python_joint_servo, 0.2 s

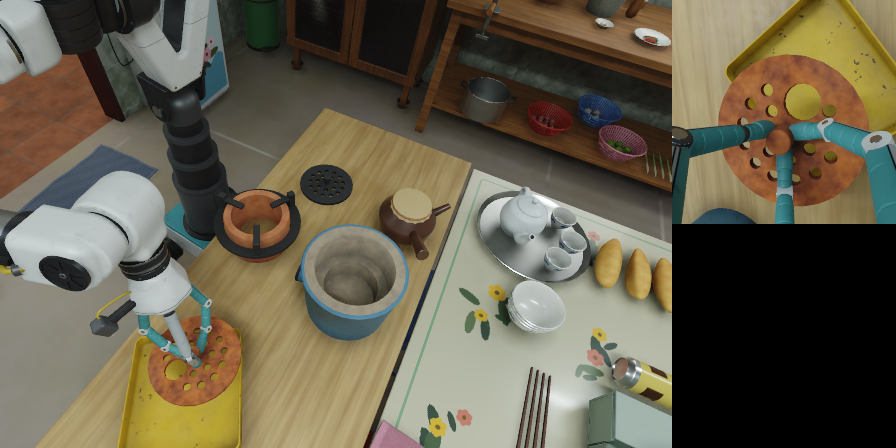R joints 84 85 -83 109 -105 77 54, 491 -457 889, 26 -13 -96, -84 45 -29, 12, tips 0 -16 199, 9 6 199, -9 6 199. Torso joints 319. Camera 750 -540 1539, -26 55 -80, 84 53 9
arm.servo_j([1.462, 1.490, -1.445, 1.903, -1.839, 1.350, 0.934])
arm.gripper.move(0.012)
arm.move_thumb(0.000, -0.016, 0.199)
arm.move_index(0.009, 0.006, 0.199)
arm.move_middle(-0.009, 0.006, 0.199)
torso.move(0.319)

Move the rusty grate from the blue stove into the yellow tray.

arm.servo_j([1.395, 1.538, -1.482, 1.874, -1.875, 1.260, 0.964])
arm.gripper.move(0.000)
arm.move_thumb(0.000, -0.003, 0.195)
arm.move_index(-0.006, -0.004, 0.193)
arm.move_middle(0.007, -0.005, 0.192)
